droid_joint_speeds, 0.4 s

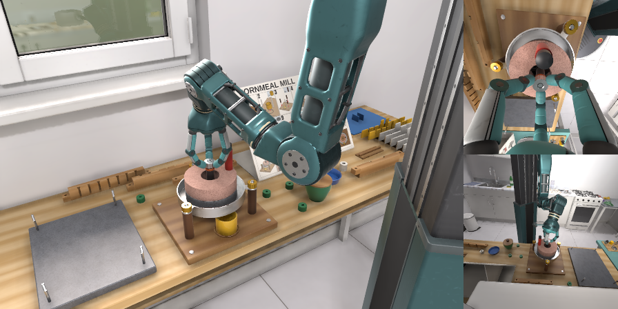R joints 30 0 116 -27 -87 -140, 342 -211 167, -1 1 -100, -25 97 1, 22, tips 0 -20 152, 17 10 152, -16 9 152. Torso joints 819. Base. Camera 140 552 633, 16 -85 -50, -98 -18 -2

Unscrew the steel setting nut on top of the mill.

[0.24, -0.09, 0.10, 0.75, 0.32, -1.09, 0.95, 0.000, 0.000, 0.000, 0.000, 0.000, 0.000, 0.000, 0.000, 0.000, 0.000, 0.000, 0.000, 0.000]
